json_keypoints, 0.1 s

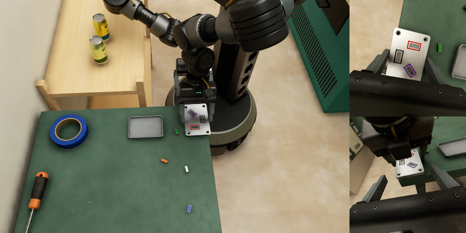R 413 228 36, 57 76 -31, 80 -60 0, 100. L 466 297 16, 24 33 -91, 80 -60 0, 80. Camera 859 633 816, -36 -41 -84, -76 65 1
{"right": {"points": [344.9, 136.8, 73.0, 365.1, 264.2, 35.8, 461.2, 192.3, 35.6]}, "left": {"points": [436.4, 257.6, 126.0, 505.7, 266.7, 16.4, 425.9, 326.5, 16.3]}}

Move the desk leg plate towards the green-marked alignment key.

{"right": {"points": [345.0, 136.9, 73.0, 365.2, 264.2, 35.9, 461.3, 192.4, 35.6]}, "left": {"points": [436.2, 257.9, 125.8, 511.9, 262.1, 16.2, 419.4, 331.6, 16.1]}}
